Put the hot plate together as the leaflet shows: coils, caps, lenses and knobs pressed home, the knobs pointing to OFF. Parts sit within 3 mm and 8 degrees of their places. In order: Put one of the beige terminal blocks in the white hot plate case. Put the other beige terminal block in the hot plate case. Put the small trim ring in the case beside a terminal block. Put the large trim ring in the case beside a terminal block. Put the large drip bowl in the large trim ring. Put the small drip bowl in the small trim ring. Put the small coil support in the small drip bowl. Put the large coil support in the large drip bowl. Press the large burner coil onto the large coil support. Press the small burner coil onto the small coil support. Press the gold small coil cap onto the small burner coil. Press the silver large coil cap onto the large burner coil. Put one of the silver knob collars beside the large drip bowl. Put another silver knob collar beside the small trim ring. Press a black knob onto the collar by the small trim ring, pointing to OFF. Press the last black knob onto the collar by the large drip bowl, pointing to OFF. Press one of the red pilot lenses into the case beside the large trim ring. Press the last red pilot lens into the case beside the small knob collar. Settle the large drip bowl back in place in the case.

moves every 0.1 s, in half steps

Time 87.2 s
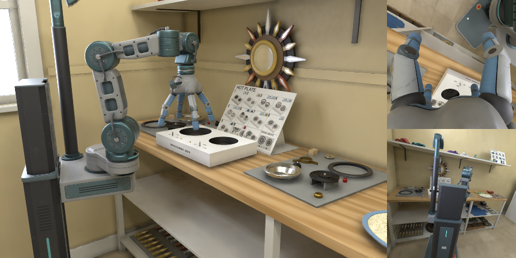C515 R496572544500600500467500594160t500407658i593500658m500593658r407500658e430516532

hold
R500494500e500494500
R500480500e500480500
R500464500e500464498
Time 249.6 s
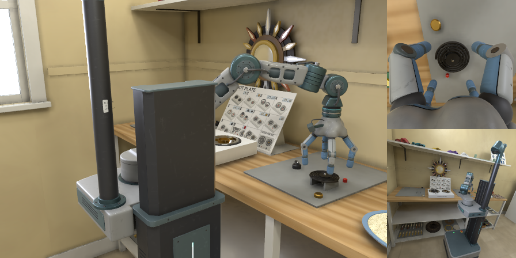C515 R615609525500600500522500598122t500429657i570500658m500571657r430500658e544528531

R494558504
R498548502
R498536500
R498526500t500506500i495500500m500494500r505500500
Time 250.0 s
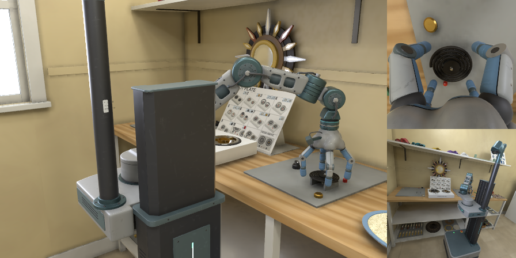C515 R614618525500600500521500598122t500430657i570500658m500571657r430500658e546530532

R500514500t500512500i489500500m500488500r511500500
R500506500t500512500m500488500r511500500
Rt500505500i490500500m500495500r511500500
Ri496500500r505500500
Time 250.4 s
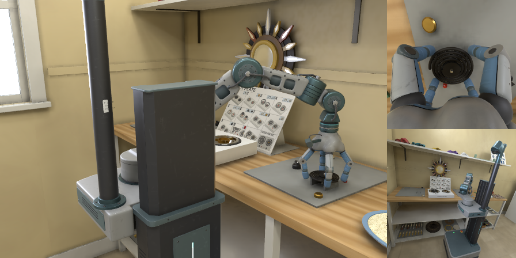C515 R614619525500600500521500598100t500441657i560500658m500560657r440500658e546531532

Rt500503500i497500500m500495500
Rt500511499i486500499m500484499r513500499
Rt500517498i476500497m500474497r524500497
R500488500t500518497i473500495m500472495r527500495
R500466500
R498432502
R492396508
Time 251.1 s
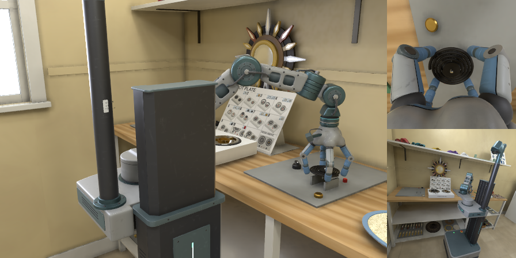C515 R614613525500600500521500598098t500442657i559500658m500559657r441500658e544529532

R478380526
R457392551
R437420577500498500500
R421448593
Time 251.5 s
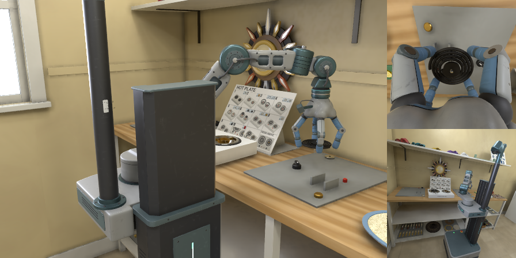C515 R606591535501600500521500598098t500442657i559500658m500559657r441500658e534519537

R413472599500498502500
R411486601500496502500
R413496603
R413500603
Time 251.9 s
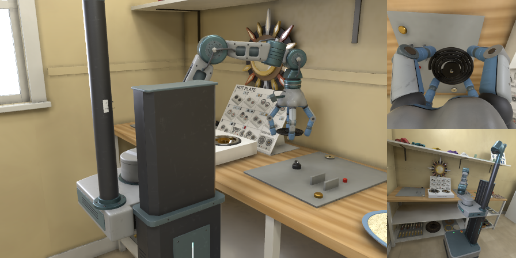C515 R590587554501600500519500598098t500442657i559500658m500559657r441500658e516512548

R411504603500498502500
R411508603
R411510603
R413512601502498500500
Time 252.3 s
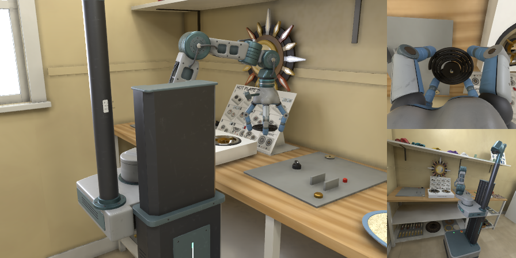C515 R570589578500600499518500598098t500442657i559500658m500559657r441500658e502509557

R413514601
R413516601500498502500
R413520601500496502500
R415526601
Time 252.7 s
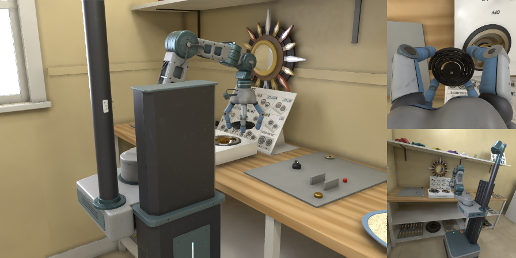C515 R551593599500600500517500599095t500442657i558500657m500557657r443500657e491509564

R421528593t500515499i478500497m500479497r522500497
R431532581500498500500t500514499i480500497m500481498r520500497
R449534559t500513499i481500498m500482498r518500498
R469532536t500512499i482500498m500483498
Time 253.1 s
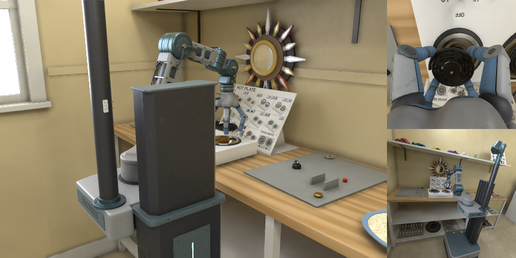C515 R537599617500600499515501599096t500442657i558500658m500557657r442500657e486510572

R484524518i483500498r517500498
hold
Ri482499498
hold
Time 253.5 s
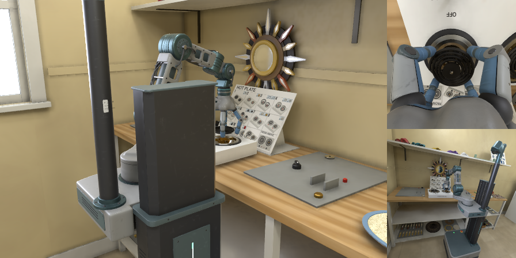C515 R535603619500600500515500599096t500442657i558500658m500557657r442500657e486511573

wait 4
R500498498t500513499i482499498r518499498
Ri482499498r518499498
Ri482499498r518499498
R500500500i482499497r518499497
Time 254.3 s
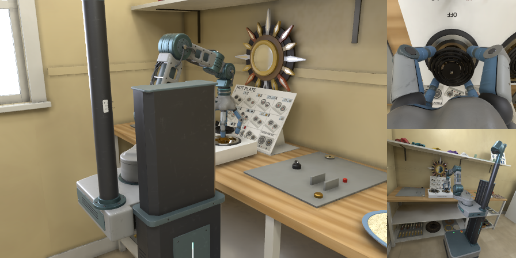C515 R535602619500600500515500599096t500442657i558500658m500557657r442500657e486511573

Ri482498497r518498497
R500500500i482498497r518498497
R500502500500498500500i482498498r518498498
R498504498i482498498r518498498
R498508498i482498498m501483498r517498498
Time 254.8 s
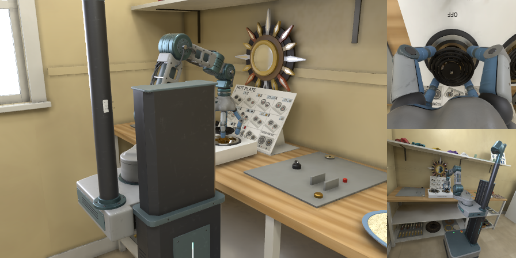C515 R535603619500600500514500599096t500442657i558500657m500557657r442500657e486511573

R498510500i482498498m501483498r517498498
R500510500i482498498m501483498r518498498
R500510500i482498498m501483498r518498498
R500508500i482498498m501483498r518498498
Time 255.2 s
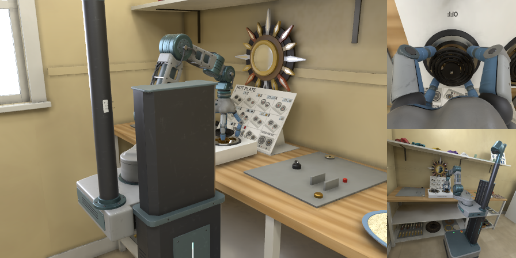C515 R535606619500600500514500599096t500442657i558500657m500557657r442500657e487511574

R500508500i482498498m501483498r518498498
R500508500i482498498m501483498r518498498
R500510500i482497498m501483498r518497498
R500510500i482497498m501483498r518497498
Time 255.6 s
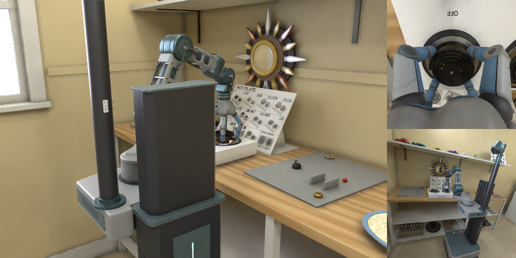C515 R535608619500600500514500599096t500442657i558500657m500557657r442500657e487512574

R500510500i482497498r518497498
R498508498i482497498r518497498
R498506498i482497498r518497498
R500498500i482497498r518497498
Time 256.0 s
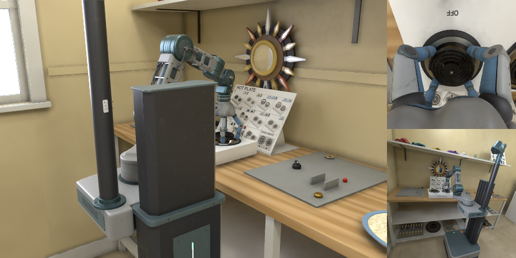C515 R535609619500600500514500599096t500442657i558500657m500557657r442500657e487512575

Ri482497498r518497498
R500500500i482497498r518497498
Ri482497498r518497498
Ri482497498r518497498
Ri482497498r518497498
Rt500511499i484497498m501485499r516497498
Rt500505500i493499500m500493500r507499500
Rt500499500i501500500m500501500r499500500
Rt500497500i503500500m500502500r497500500
Rt500496500i504500500m500504500r496500500
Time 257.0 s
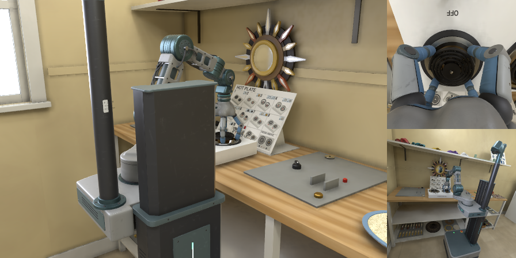C515 R535609619500600500514500599100t500440657i560500658m500559657r440500657e487512575

Rt500492500i508500500m500508500r492500500
Rt500494500i508500500r492500500
Ri505500500r495500500
Ri501500500m500502500r499500500
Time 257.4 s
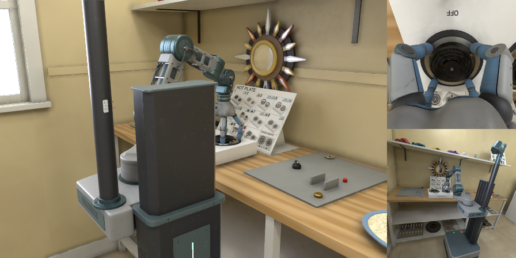C515 R535609619500600500514500599114t500433657i567500658m500566657r433500658e487512575

R500490500
R498478502t500503500i498500500m500497500r502500500
R498478502t500512500i488500500m500487500r512500500
Rt500512500
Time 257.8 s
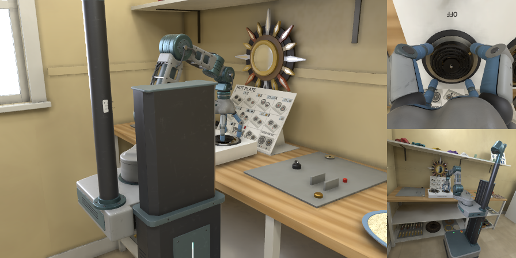C515 R535606619500600500514500599107t500437657i565500658m500564657r436500658e486511574

R500498500t500512500i488500500m500488500r512500500
Rt500510500i488500500m500489500r512500500
Rt500505500i495500500m500495500r505500500
Rt500505500i495500500m500495500r505500500
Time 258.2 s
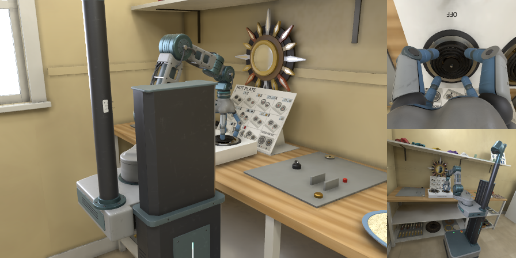C515 R535606619500600500514500599080t500451657i551500658m500550657r449500658e486511574

Rt500502500
Rt500505499i491500498m500492499r509500498
Rt500501500i498500500m500499500r502500500
Ri499500500r501500500
R500504500m500502501
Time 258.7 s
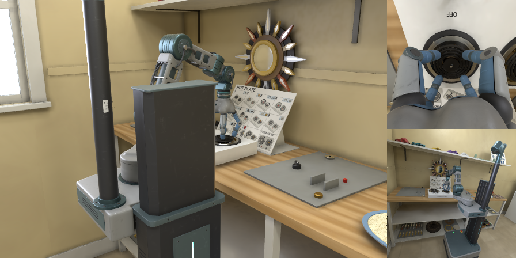C515 R535606619500600500514500599073t500454657i546500657m500546657r454500657e486511574

R500510500
R500516500
R500518500
R500524500500500500500
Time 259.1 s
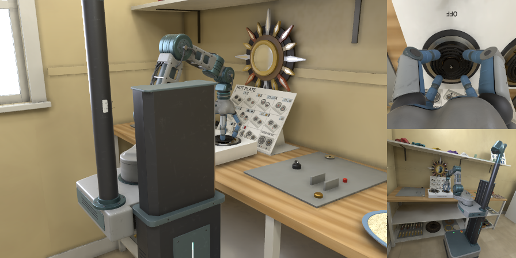C515 R535607619500600500514500599074t500453657i547500657m500547658r454500657e487511574

R500530500
R500530500
hold
hold
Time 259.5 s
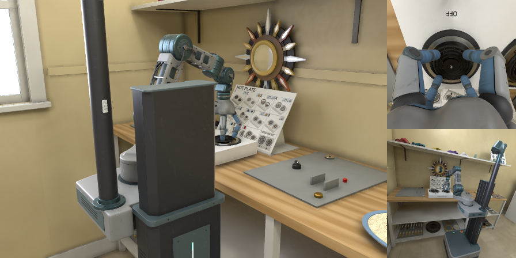C515 R535607619500600500514499599075t500453657i547500657m500547657r454500657e487512574

R500510500r499500501
R500494500t500499501
R500490500i500500501
hold
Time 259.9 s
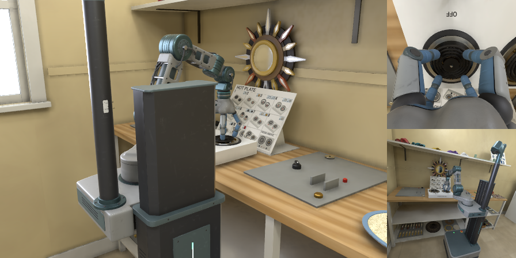C515 R535606619500600500514500599076t500452658i547500658m500547658r453500658e486511574

Rt500501500
hold
hold
R502480494
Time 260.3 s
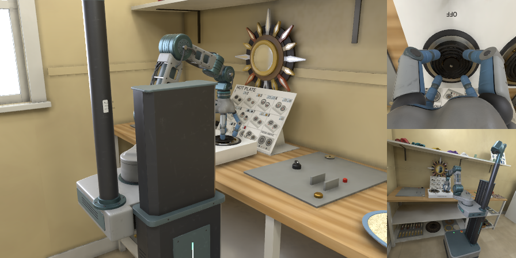C515 R535606619500600500514500599075t500453658i547500658m500547658r452500658e486511574

R508462486t500506500i493500500m500493500r507500500
R529460452500498500500t500513500i487500500m500487500r513500500
R551472415500494500500t500513500i487500500m500487500r513500500
R563486393500494500500t500502499i496500499m500497499r504500499
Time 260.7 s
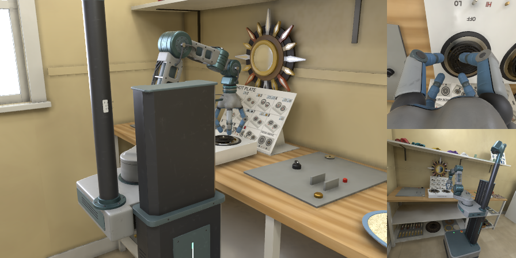C515 R542598606501600501512499599051t500465658i536500658m500536658r464500658e486509568

R562498389500494502500t500506498i490500497m500490497r510500497
R562506391500494502500t500503499i496500499m500496499r504500499
R564508391498494500500t500508498i489500497m500489497r511500497
R564510391498492498500t500510497i486500495m500486495r514500495
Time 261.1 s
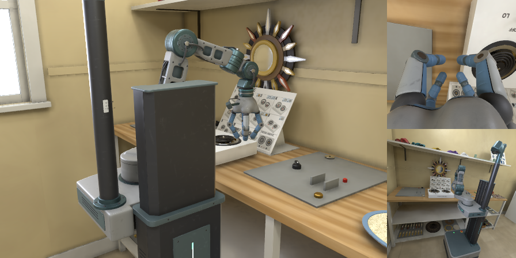C515 R555599583500600500507500600039t500470656i528500656m500529656r471500656e492508559

R563510393500492500500t500500501i502500501m500501501r499500501
R564512391500494500500t500499501i499500501m500499501r501500501
R564512391498494500500t500495503i509500504m500508504r492500504
R562514391498494500500i505500502r495500502
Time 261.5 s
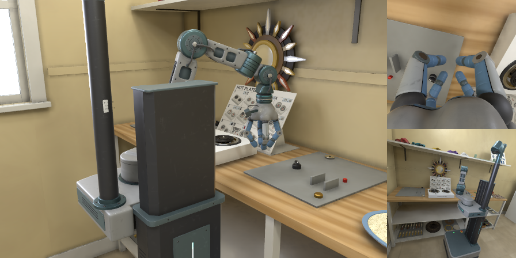C515 R568602560499600500502500600039t500470657i528500657m500528657r472500657e502508552

R563514393500494498500t500498501
R564514391500494498500
R562516391500494500500
R563516393498494500500
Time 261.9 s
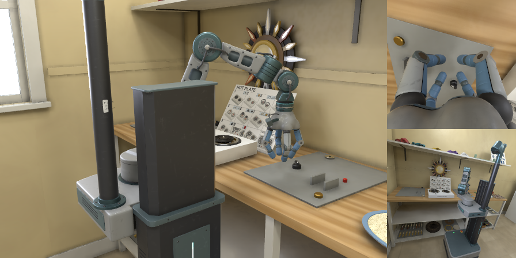C515 R582605538499600501497499600043t500469658i531500657m500531658r469500657e514511542

R565516393498494498500
R563516393500494498500
R563518393500494498500
R557518403500494498500
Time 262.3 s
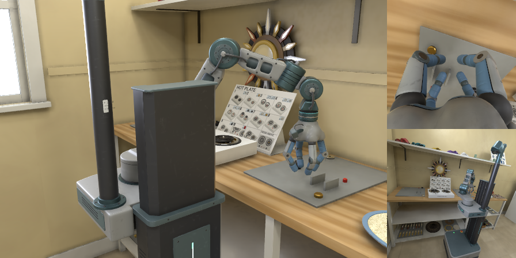C515 R595609515500600500492500600043t500469658i531500657m500531658r469500657e528516530

R547516419500494498500
R533510442500494498500
R523506462
R512504482498498500500
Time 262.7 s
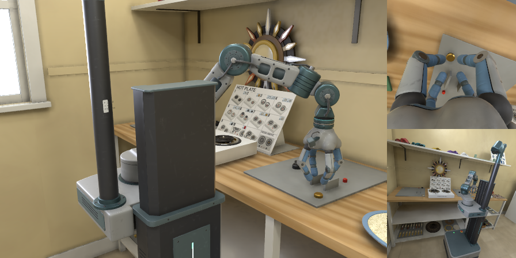C515 R602611504500600501489499599043t500469658i531500657m500531658r469500657e536520522

hold
hold
hold
hold
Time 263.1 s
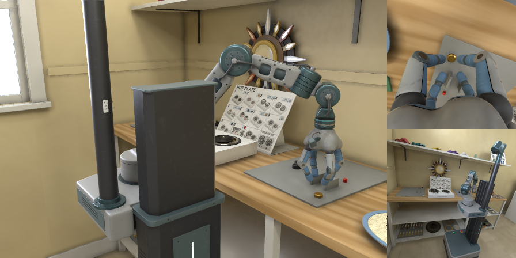C515 R602611503500600500489500599043t500469658i531500657m500531658r469500657e537520522

R500520502
R500542504
R500552502
R500548500
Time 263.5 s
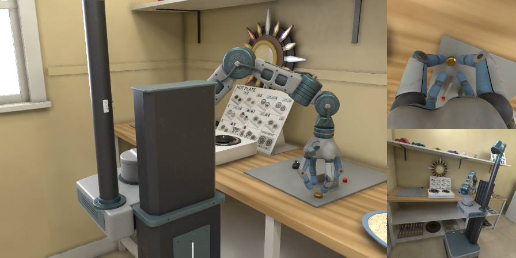C515 R602619504499600500489500599043t500469658i531500657m500531658r469500657e539522521

R500536500
R500524500t500506500i494500500m500494500r506500500
R500514500t500512500i488500500m500488500r512500500
Rt500512500i488500500m500487500r512500500
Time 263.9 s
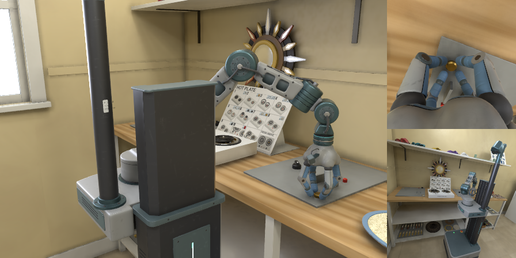C515 R602624504500600500489500599028t500476658i524500658m500524658r476500658e541524521

R500502500t500503499i496500499m500495499r504500499
Rt500508496i487500494m500486494r513500494
Rt500515491i477500487m500476486r523500487
Rt500519489i472500483m500471482r528500483
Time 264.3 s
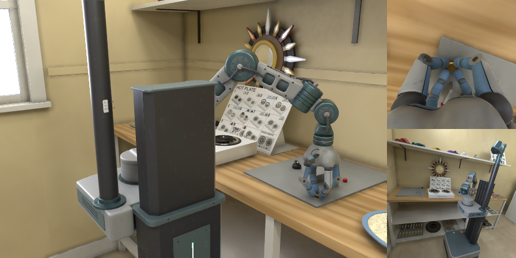C515 R602624504500600500489500599019t500481656i519500656m500519657r481500656e541525521

Rt500518491i473500484r527500484
R498494500t500510495i481500489m500481488r518500489
R498474500t500511495i480500488m500480488r519500489
R492440512t500512494i479500487m500479487r520500488
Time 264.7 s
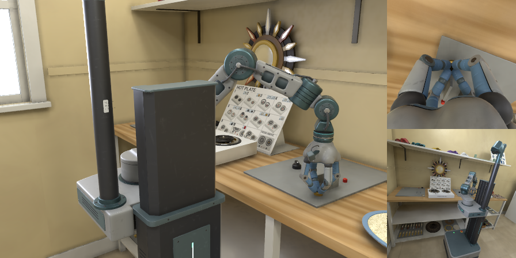C515 R602620504500600500489500599009t500486654i514500654m500514654r486500654e540523521

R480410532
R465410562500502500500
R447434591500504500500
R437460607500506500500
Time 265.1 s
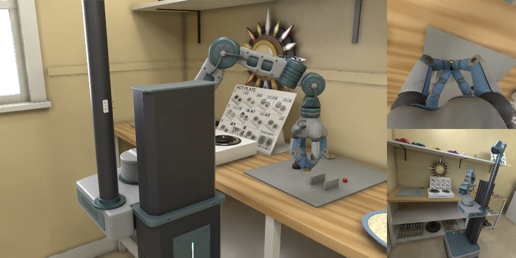C515 R593604519501600500491500600009t500486654i514500654m500514654r486500654e528515530

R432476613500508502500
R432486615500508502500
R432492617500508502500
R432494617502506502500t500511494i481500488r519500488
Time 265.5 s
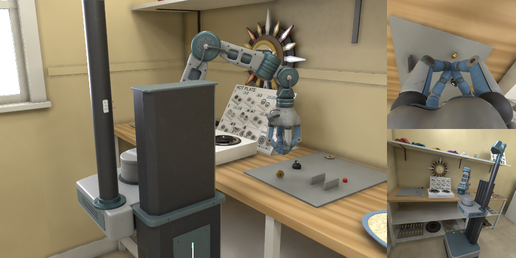C515 R579601543500600500497500600001t500489652i510500652m500510652r490500652e513510543

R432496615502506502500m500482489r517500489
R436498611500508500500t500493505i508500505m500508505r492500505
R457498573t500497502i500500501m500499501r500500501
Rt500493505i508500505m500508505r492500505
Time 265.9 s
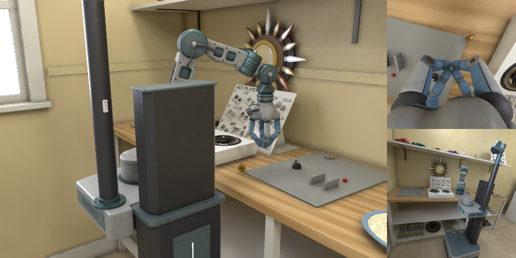C515 R568600562501600499501501600007t500486655i513500654m500512655r487500655e502508551

R502500498502500502500t500501500i498500499m500498499r502500499
Rt500497502i504500503m500505503r495500503
Ri503500502
Rm500504502
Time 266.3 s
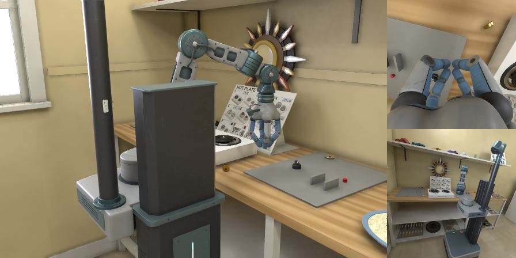C515 R568600561500600500501500600014t500483657i516500657m500516657r483500657e502508551

hold
R500500500
hold
hold
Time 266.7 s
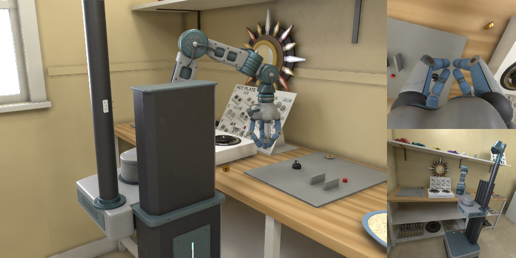C515 R568600561500600500501500600016t500482657i517500658m500517658r482500658e502508551

hold
hold
R482504502500504500500t500495500i505500500m500505500r495500500
R462510503500510500500t500485500i515500500m500515500r485500500
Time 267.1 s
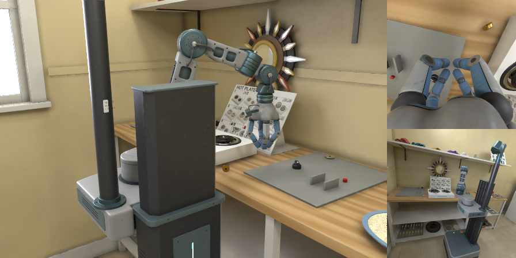C515 R566601561500600500503500600020t500480657i519500658m500520658r480500658e501508551

R432518507500512500500
R412526507500512500500
R400532507500512500500
R400532507498512500500
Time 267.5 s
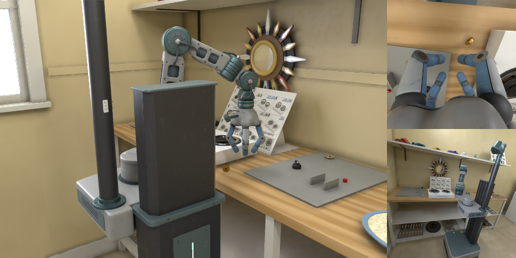C515 R548607563500600501512499599045t500468657i532500658m500532658r468500658e488506552

R412530507498510500500
R426528507500510502500
R446522505500508502500
R464516503500506500500
